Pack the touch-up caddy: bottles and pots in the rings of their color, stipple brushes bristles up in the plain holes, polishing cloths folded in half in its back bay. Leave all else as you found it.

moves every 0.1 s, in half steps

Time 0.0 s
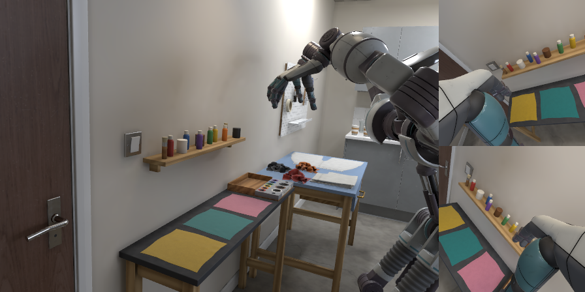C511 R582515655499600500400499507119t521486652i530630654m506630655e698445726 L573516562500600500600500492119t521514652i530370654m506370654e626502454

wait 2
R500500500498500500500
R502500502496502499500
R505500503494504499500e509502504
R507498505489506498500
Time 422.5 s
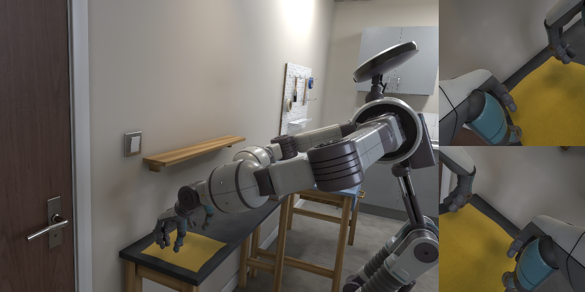C511 R488643566498600501405498531030t521533653i530583654m506583655e585575650 L467643523498600501579502439030t521467653i530417655m506417654e576546448

R501520502e508520497 L501520502
R501526502e512532496 L500528503
R500528503e514534495 L500528503
R500528500 L501528504
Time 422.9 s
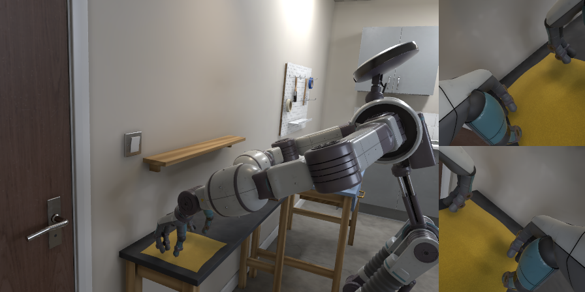C511 R489648567498600501405498531030t521533653i530583654m506583655e587580649 L467648523499600501579502439030t521467653i530417655m506417654e574547449

R500526500 L500526503
R503524500 L498524501
R500518503500500500500 L500518500
R498510501 L500510500
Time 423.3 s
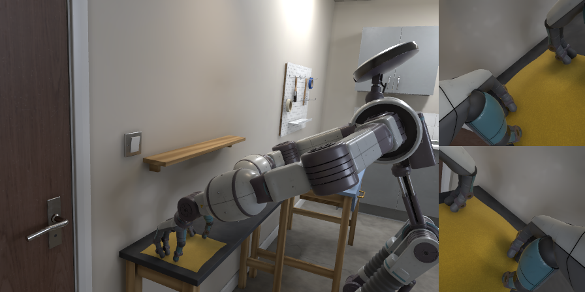C511 R489653567498600501405498531030t521533653i530583654m506583655e588583648 L467653523499600501579502439030t521467653i530417655m506417654e573549451

R500506500
L500508500
hold
Rt500499500
hold
Rt500501500i500499500m500498500 Li500503499m500502500
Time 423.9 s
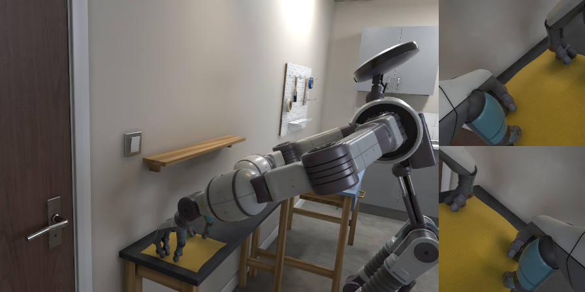C511 R489653567499600501405498531030t521533653i530583654m506583655e588583647 L467653523499600501579501439029t521467653i530417655m506417654e573549451

Rt500504500i500495500m500494500 Lt500496500i500506499m500505500
R497506500499500498500 Li500506500
Rt500504500i500495500m500494499 Lm500505500
R498508501500500500500t500505500i500495500m500494500 Lt500495500i500504500m500505500
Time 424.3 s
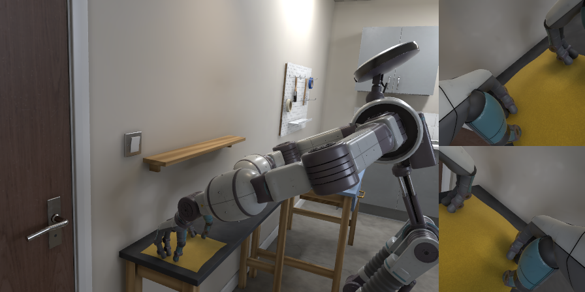C511 R489653567499600500405499531022t521536653i530577655m506578655e588583647 L467653523499600500579501439023t521466653i530423655m506422654e573549451

Rt500505500i500495500 Li500506500m500505500
Rt501505500i500495500m500495500 Lt500499500i500506500m500505500
Rt500506500i500495500m500498499 Li500505500m500505500
Rt500507499i500495500 Li500506500m500505500
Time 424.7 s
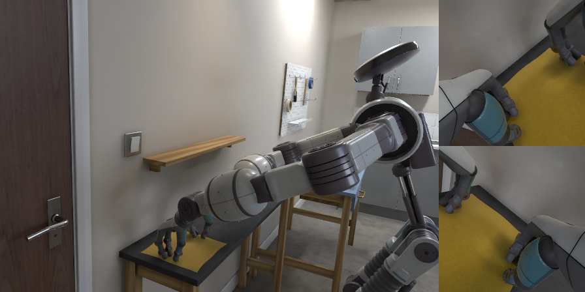C511 R489653567499600500405499531014t521538654i530571655m506573654e588583647 L467653523499600500579501439016t521465654i530429655m506429655e573549451

Rt500507500i500495500 Li500506500m500505500
R497510502501500502500t500508499i500494500m500501500 Li500506500m500505500
Rt501509499i500494500 L499510498i500508499m500506500
Rt501510498i500494499 Lm500506500
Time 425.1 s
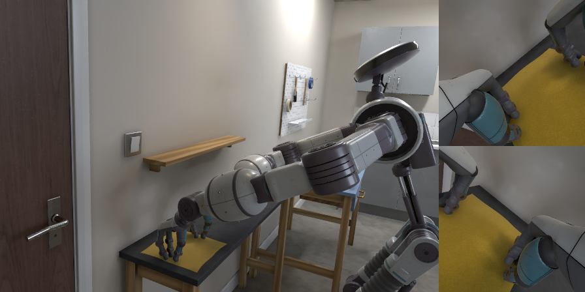C511 R489653567499600500405499530008t521541654i530565655m506574654e588583647 L467653523498600501579502439009t521465653i530436655m506435655e573549451

Rt501510499i500495499 Lm500506500
Rt501510499 L498510501t501486497i500508497m500503498
Lt502475493i499514494m501506496
Rt501512498 Lt504466489i499518492m501508495
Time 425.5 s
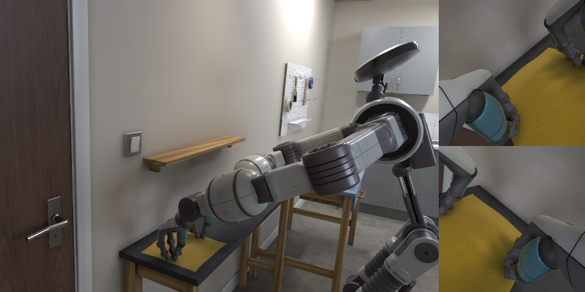C511 R490653566499600500405499530003t521544655i530561654m506574654e588583648 L468653523499600500579501439000t521457652i529444653m506441652e573549451

Rt501509498
Rt502517495i499494498m500497499
Rt502523492i499489496m500494498 Lt504475491m500504499
R495506503t502515495i500496498m500498499 L496504501t504482494i501507497m500497500
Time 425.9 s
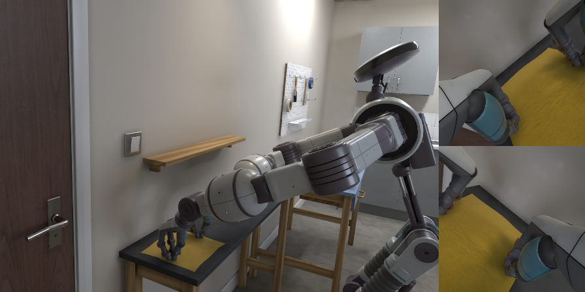C511 R489653567499600500405499530000t520549654i530561654m506570653e588583648 L468653523499600501579501439000t520455652i528444653m506444651e573549451

R495500503502500503500t501496499i500511501m500509501 L493498500501500502500t502499499i501487503m499485503
R495496503502500506500t501481500i500522502m500517502 L494494502503500505500t502514501i501470503m499473503
R496492501502500506500t501479500i501525500m500516501 L495492503t501518501i500472502m500478502
R497490502502500506500t500483500i500521500m500511500 L498492501503500505500i501479500m500483501
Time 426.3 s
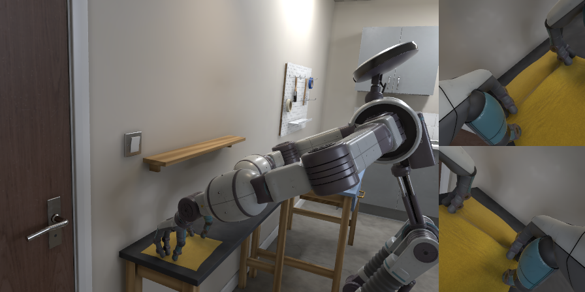C511 R488652567496600501405495531032t521532654i530583655m506587654e588583649 L466652524497600502579504439029t521468653i529419656m506419654e574549450

R497492500502500506500i500509499m500505500 L498492501505500507500i501489498m500490500
R497498500502500506500m500501500 L497496500
L497500502504500502500i500498499m500497500
R497500500502500503500 L498502501504500502500
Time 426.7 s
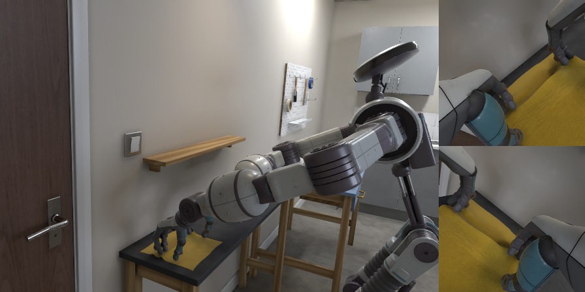C511 R487651567492600503405492530041t521528653i530588655m506589654e588583649 L466651524494600505579508439041t521473653i530412654m505412654e574548450

R497500500501500504500e504508499 L500502500502500503500
Re509516499 L500500500502500503500
Re509522499
R500506500 L500506500
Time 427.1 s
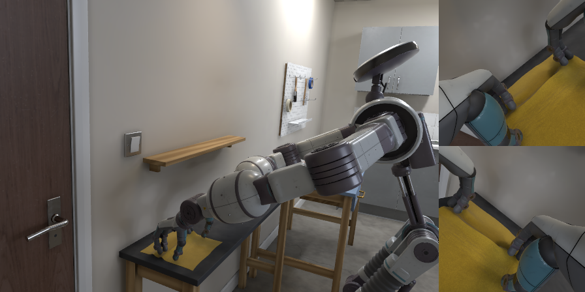C511 R487651567490600503405490530041t521528653i530588655m506589654e589585648 L466651524492599506579510440041t521473653i530412654m505412654e575548449

R498512501501500502500 L500510500
R497510502 L497510502
R498510501 L497508502
R495506503 L494506502
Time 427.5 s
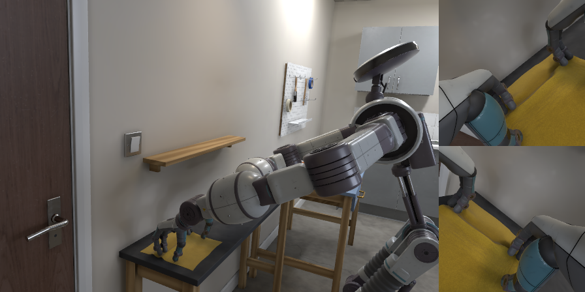C511 R487652567490599503405489530041t521528653i530588655m506589654e590586648 L465652525492599506579510440042t521474653i530412654m505412654e574549450

R492506503 L492506503t501498500
R489506505 L488506504
R487506506 L486506505t501496500
R484506509 L484506509
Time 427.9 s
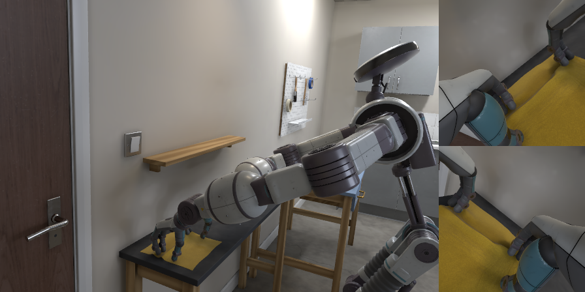C511 R485652568490599503405490530043t521525654i530588655m506589654e590586647 L464652525493600506579510440044t522476653i530412654m505412654e573550451

R481506511t500503500 L484506509t500495500
R479506512t500505499 L481506508
R479506512t500506499 L480506510t500494500
R483506510t500506499 L484506509t499494500
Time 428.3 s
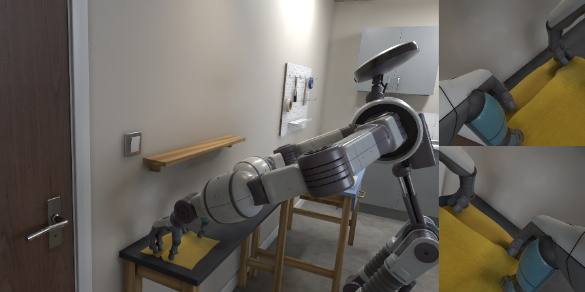C511 R482652570490599503405490530042t521526653i530588655m506589654e589586647 L461652527493600506579509440042t522474654i530412654m505412654e571551453

Rt500505499
L496506501t499494499
Rt500504500
hold
Lt499497499
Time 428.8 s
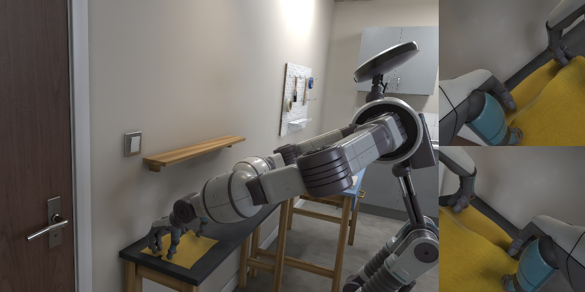C511 R482652570490599503405489530040t521528653i530588655m506589654e589586647 L460652527492600506579510440039t521471653i530412654m505412654e571551453

hold
L498506501502500503500
R500504500503500508500 L499504498506500508500t499498499
R506502498506500518500t500502500 L502502496512500516500
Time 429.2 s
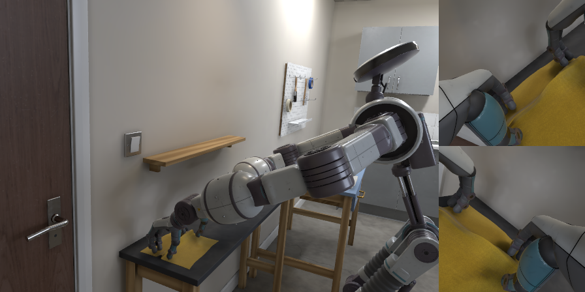C511 R482652570487599504406486530039t521529653i530588655m506589654e589586647 L460652527489599508579514440039t521471653i530412654m505412654e571551453

R509500496507500520500 L507500495513502518500t500498500
R511500495504500517500e510520507 L510500493510502515500t500499500
R513502491503500510500t500499500e514526502 L510502493507500510500
R517504490502500506500t500498500e514528500 L514502492t500502500
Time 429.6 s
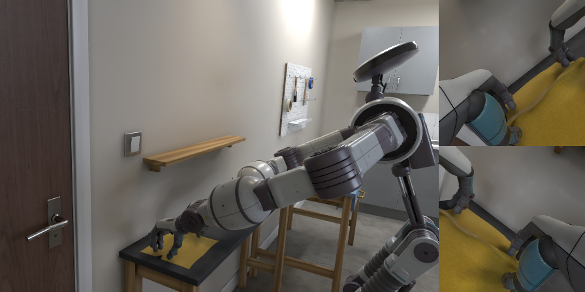C511 R484652569477597507408476530036t521532653i530588655m506589654e591590649 L461651526480597515577525441036t521468652i530412654m505412654e575550449

R523502488502500503500t500496500 L520502490502500503500t500503501
R530502486t500495500 L522502489t500505501
R527502486501500502500t500494501 L520502490t500505501
R519502489t500494501 L517502493t500506501
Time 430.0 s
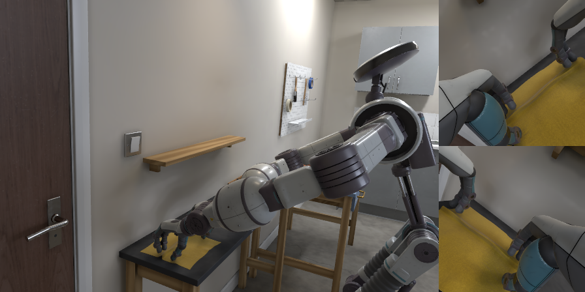C511 R488651567475597508408474529038t521530653i530588655m506589654e593593649 L465651525479597516576526441037t521469653i530412654m505412654e578549447

R510498493499500496500 L511500495498500497500t500507501
R505496497497500492500t500494501 L503496498495500493500
R499492498496500488500 L500492500493500490500t501507501
R497490502497500485500t500499500 L498490501491500487500
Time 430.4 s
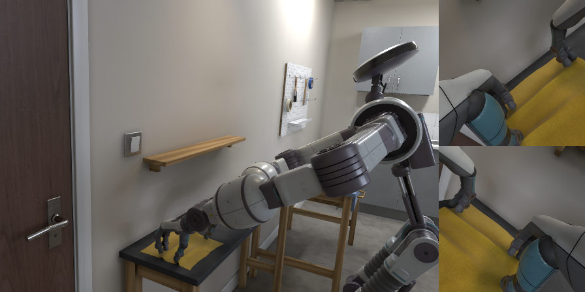C511 R489650566481598506407480530043t521525654i530588655m506589654e593593649 L466650524484598512578520440043t521475654i530412654m505412654e578548446

R495488503493500480500t500502500e486470498 L500490503488500484500t500499500e485492510
R495492503492500479500e484468499 L500492500487500482500
R495492503494500485500 L497492500491500487500t500497499
hold
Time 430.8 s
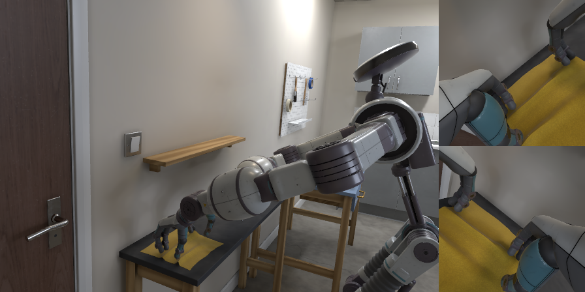C511 R489649567493600502405493530041t521527654i530588655m506589654e591588649 L467649524494600505579507439041t521474653i530412654m505412654e576547448

hold
L502500499t500499500
hold
hold
R498502501
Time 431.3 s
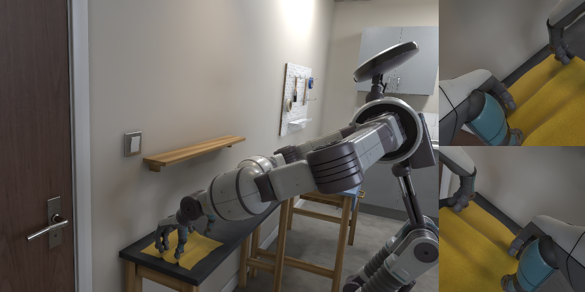C511 R489649567493600502405493530041t521527654i530588655m506589654e591588649 L467649523494600505579507439040t522472653i530412654m505412654e576547448

L501502502
R500502500 L501502502
hold
hold
hold
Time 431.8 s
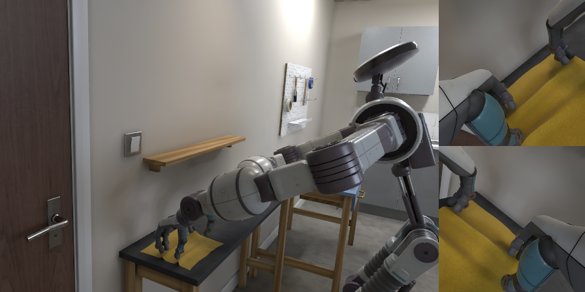C511 R489649567493600502405493530041t521527654i530588655m506589654e591588649 L467649524494600505579507439040t522472653i530412654m505412654e575547449

R491500504500500497500t500504500i500496500m500497500 L494502502498500497500t500498500i500502500m500503500
R484500509499500496500t500506500i500495500m500495500 L489502505497500495500t500496500i500504500m500505500
R481502508498500494500 L487500506497500495500
R486504508498500494500t500503499i500497499m500499500 L492502506497500495500t500497500i500504500m500503500
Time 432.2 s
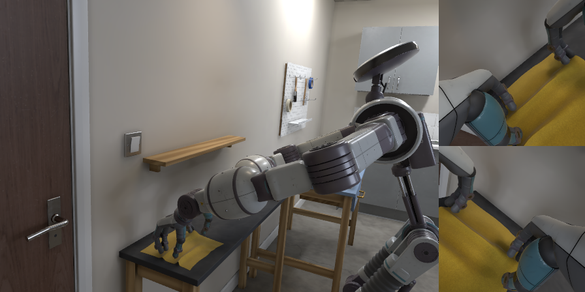C511 R487649568496600501405496530032t521532654i530584655m506584654e590587647 L466650524497600503579504439033t522469653i530415654m506416654e574548450

R492506503499500496500t501509498i500493498m500498499 L494504502i500501500m500501500
R497508502499500496500t500501500i500499500m499500500 L498510501498500497500t500490498i500506499m500503499
R500512500t500505499i500497500m500498500 L500512500t499499500i500501500m500501500
R498512501t499496501i500503501m500499501 L500512500t500496500i500503500m500502500
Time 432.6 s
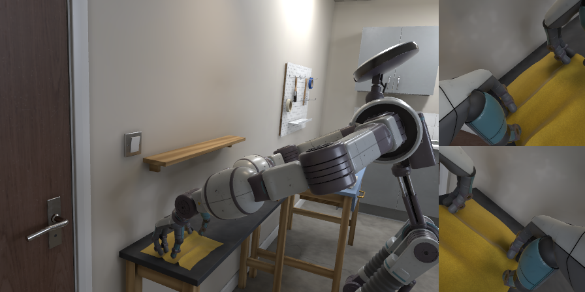C511 R486651568499600501405499530026t522536653i530580654m505584654e590587646 L465651525499600501579501439024t522463652i530419654m506418654e572549452

R500514500 L500514500t501491498i500506498m500504499
R500512500 L500512500t500502501i500498501m500499501
R502510499 L500510500m500498501
R500508500i500501500 L502506499t499508502m500497501
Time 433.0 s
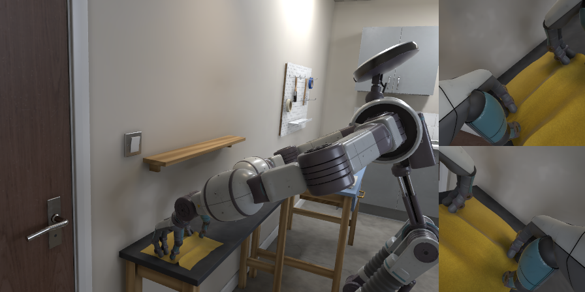C511 R486653568499600501405499530028t521534653i530582654m506582655e590588645 L465653525499600501579502439021t522461652i530419654m506419654e571550452

L503508498t499508501i500498500m500497500
Lt499508501
R500506500 Lt499508501i500499500
Rt501499500 L500508497t499509502
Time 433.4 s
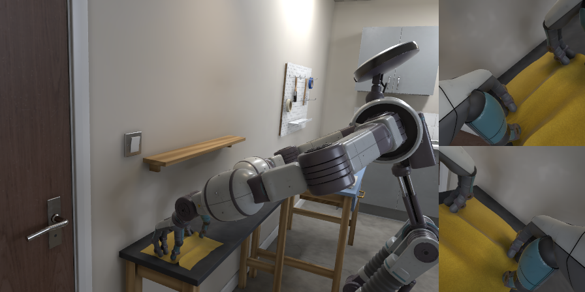C511 R486653568499600501405499530028t521534653i530583654m506583655e591588645 L465653525499600501579502439025t522463652i530418654m506417654e571550452

Rt501498500 Lm500499501
Rm500500499 Lt499510502
Rt500501500i500499500m500498499 Li500499500
Rt500503500i500496500m500495500 Lt499510501
Rm500496500 Lt499510501m501500500
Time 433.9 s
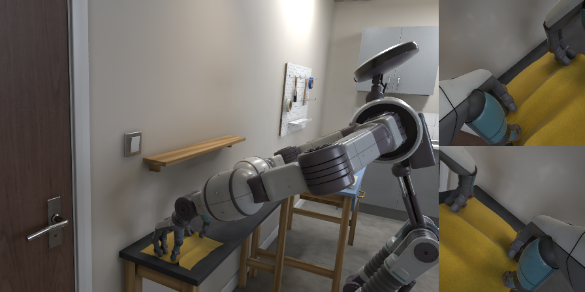C511 R486653568499600500405499530026t521535653i530582655m506581654e591588645 L465653525499600501579502439028t522465653i530417655m506417655e571550452

R498506501t500503500i500495500m500496500 Lt499510501i500501500
Rt500504500i500495500m500495500 Lt499509501m500501500
Ri500495500
Rt501505500i500495500m500496500
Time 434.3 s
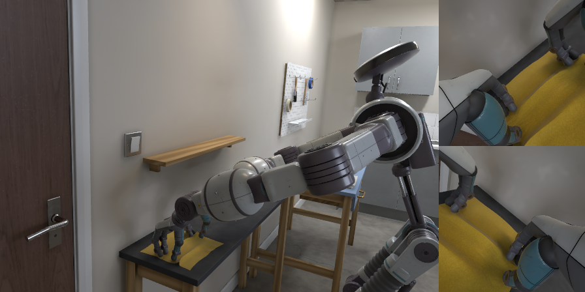C511 R486653568499600500405499530020t521536653i530575655m506575654e591588645 L465653525499600501579502439030t521468653i530418655m506417655e571550452

Rt501506500i500495500m500495500 Lt499507502
Ri500495500m500495500
Rt501507500i500494500m500495500
Rt500503499i500494500m500495500
